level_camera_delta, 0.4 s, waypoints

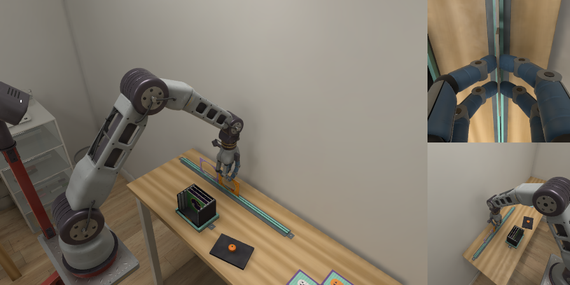R 53 855 955, -1 100 0, 72 1 70, 0, tips 18 -8 146, 18 7 146, -18 7 146, -18 -7 147. Camera 1767, 0 58 81, 100 1 0

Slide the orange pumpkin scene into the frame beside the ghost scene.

R500488500500500500501t500520489i500472483m500473484r500529482
